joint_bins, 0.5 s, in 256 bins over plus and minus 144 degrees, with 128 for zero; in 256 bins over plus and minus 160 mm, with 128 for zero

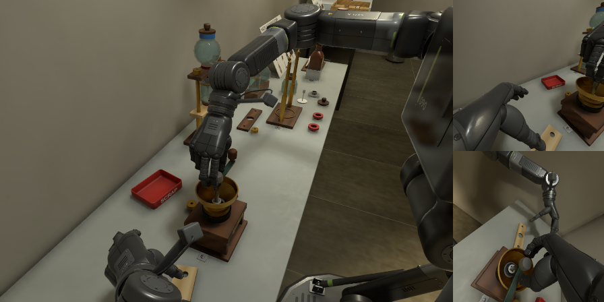R joints 88 21 -100 88 101 -44 -22, 458 50 209, 0 -1 -100, 12 99 -1, 40, tips 15 19 124, 24 74 125, 7 74 125, -10 40 66, -21 39 60. L joints 25 39 -13 83 84 -62 -14, 518 253 162, -5 -56 -83, -92 34 -17, 96, tips 15 12 123, 21 -106 124, 4 -106 125, -13 -107 122, -28 -104 102. Torso joints 328. Base. Camera 311 547 650, 20 -79 -58, -96 -26 2

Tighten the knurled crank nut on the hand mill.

122 114 140 102 138 93 74 84 128 132 128 128 125 128 127 124 128 128 128 128 128 128 128 128 128 128 128 128 128 128 255 128 128 128 128 128 128 128 128 128 128 128 128 128 128 128 128 128 128 128
